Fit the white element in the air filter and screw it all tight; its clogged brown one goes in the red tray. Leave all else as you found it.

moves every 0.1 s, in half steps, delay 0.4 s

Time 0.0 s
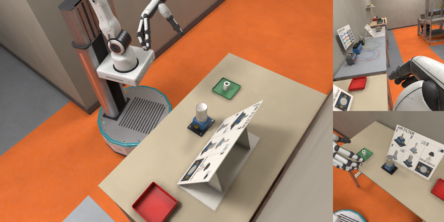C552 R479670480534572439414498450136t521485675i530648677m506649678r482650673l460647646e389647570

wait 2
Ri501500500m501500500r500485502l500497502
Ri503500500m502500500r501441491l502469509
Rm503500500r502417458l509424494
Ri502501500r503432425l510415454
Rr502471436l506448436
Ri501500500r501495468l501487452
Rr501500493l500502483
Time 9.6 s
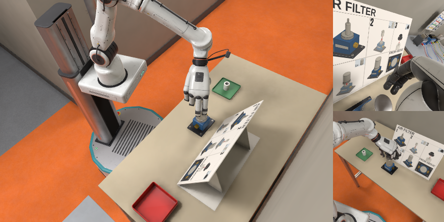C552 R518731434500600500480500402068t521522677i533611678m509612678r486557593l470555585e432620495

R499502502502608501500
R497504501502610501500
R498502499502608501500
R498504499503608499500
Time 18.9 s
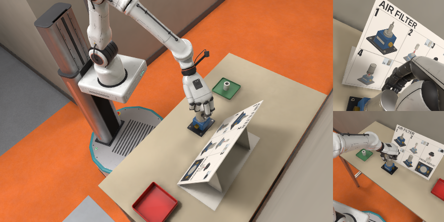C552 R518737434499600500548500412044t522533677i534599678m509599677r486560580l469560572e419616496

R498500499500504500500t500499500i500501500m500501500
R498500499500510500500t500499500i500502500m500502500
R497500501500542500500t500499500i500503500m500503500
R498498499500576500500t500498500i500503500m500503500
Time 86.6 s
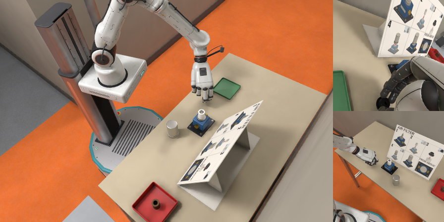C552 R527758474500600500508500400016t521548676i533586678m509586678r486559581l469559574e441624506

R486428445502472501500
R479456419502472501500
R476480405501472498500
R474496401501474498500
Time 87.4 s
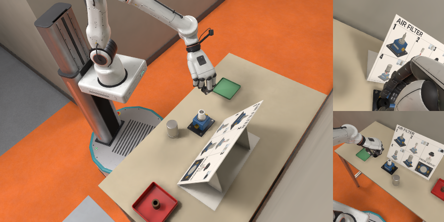C552 R523730459499600500545501411016t520548677i533585678m509585678r485561579l469560572e416615502

R489522462498492499500
R493518481
R496506495498500499500
hold
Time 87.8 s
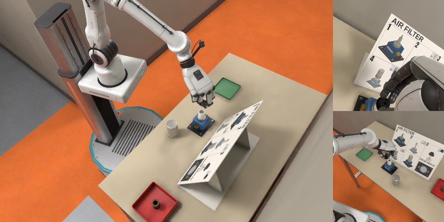C552 R518730437499600501563501422016t520548677i533585678m509585678r485561579l469560572e414615498

hold
R502502501
R502506501
R500508500
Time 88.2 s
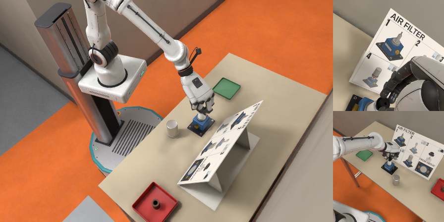C552 R517733434499600500565501424016t520548677i533585678m509585678r485561579l469560572e415615497

R500510500
R498512499
R497514501
R498512499
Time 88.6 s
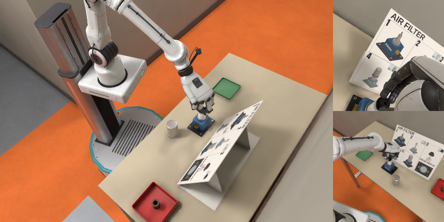C552 R518734434499600500564500423016t520548677i533585678m509585678r485561579l469560572e415615497

R498510499
R498506499500510500500
R498506499500526500500
R498504499500548500500
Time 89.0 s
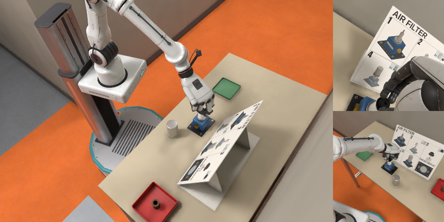C552 R518736434499600500564500423016t520548677i533585678m509585678r485561579l469560572e417615496

R498504499498568499500
R501504498497580501500
R501504498499588502500t502510497i500496498m500498499
R501504496499594502500
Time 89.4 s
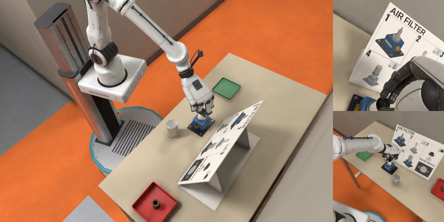C552 R518737434500600500557500418016t520547677i533584678m509585677r485561579l469560572e418616496

R499504497499600504500
R499504497499602504500
R499504497501600503500
R499502497501600503500t504511497i499498499
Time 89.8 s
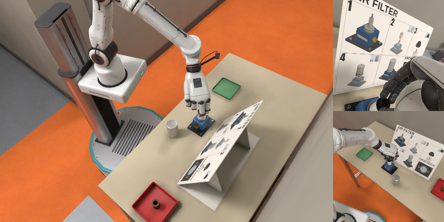C552 R518737434501600500504500400016t519547677i533584678m509585677r485561579l469560572e428619495

R498504496501600503500
R498504496500602500500
R498504496500602500500
R496504495503602499500
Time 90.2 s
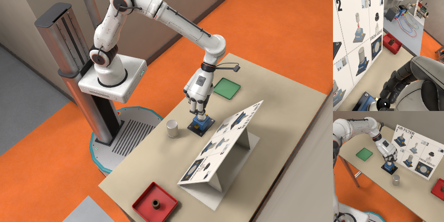C552 R518737434501600500434500425016t519547676i534584677m509585677r485561579l469560572e447629490

R496504495503602499500
R495504497501600498500
R495504497501602498500
R495504497501600498500
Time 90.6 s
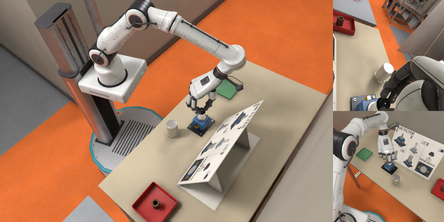C552 R518738433500600499400500500016t520548676i533585677m509586677r485561579l469560572e461645477

R494504498501600498500
R496504499501584498500
R496502499502548497500
hold
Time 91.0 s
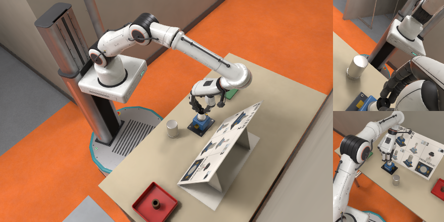C552 R518738433500600499427500568016t520548676i533585677m509586677r485561579l469560572e460650466

hold
R497500501t503509498
R497496501500496500500t501504499i500498500m500499500
Rt500499500i500501500m500500499
